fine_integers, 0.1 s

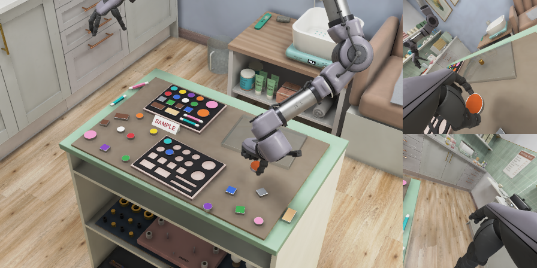R 544 -327 210, 0 0 -100, 100 0 0, 96, tips 15 -12 123, 26 105 124, 5 106 125, -16 106 122, -40 102 103. L 215 413 82, 9 -11 -99, 10 99 -10, 25, tips 15 -19 125, 23 -73 126, 5 -44 64, -12 -42 57, -28 -39 52. Base. Camera 725 1492 1222, -22 -73 -65, -96 29 0
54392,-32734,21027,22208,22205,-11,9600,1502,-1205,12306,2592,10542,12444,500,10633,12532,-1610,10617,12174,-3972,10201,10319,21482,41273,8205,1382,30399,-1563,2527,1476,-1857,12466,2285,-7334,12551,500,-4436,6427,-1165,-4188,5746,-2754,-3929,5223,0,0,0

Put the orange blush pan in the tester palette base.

54407,-32740,21030,22210,22213,-4,9600,1499,-1201,12307,2591,10539,12445,500,10631,12533,-1610,10615,12175,-3972,10200,10320,27062,39209,8177,38,30752,-1106,971,1603,-2568,12393,2187,-6701,12433,500,-4446,6429,-1149,-4152,5775,-2723,-3897,5250,5,12,2
